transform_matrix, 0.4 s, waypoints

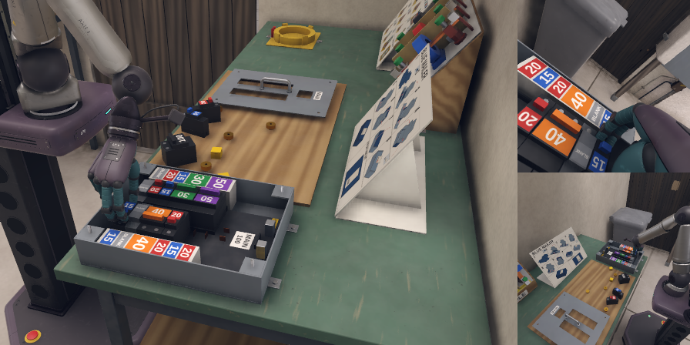R 403 -273 82, 1 -1 -100, -1 -100 1, 36, tips 15 21 124, 24 72 125, 7 72 125, -10 43 56, -22 42 51. Base. Camera 845 -919 672, -21 80 -56, 96 26 1
matrix: 1.000 -0.008 0.008 0.403 -0.008 -1.000 -0.008 -0.273 0.008 0.008 -1.000 0.082; gripper: 0.036; thumb: 0.015 0.021 0.124; index: 0.024 0.072 0.125; middle: 0.007 0.072 0.125; ring: -0.010 0.043 0.056; little: -0.022 0.042 0.051
base: 0.000 0.000 0.000

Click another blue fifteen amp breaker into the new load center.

matrix: 1.000 -0.008 0.007 0.402 -0.008 -1.000 -0.006 -0.272 0.007 0.006 -1.000 0.068; gripper: 0.021; thumb: 0.018 0.049 0.115; index: 0.022 0.057 0.122; middle: 0.006 0.058 0.120
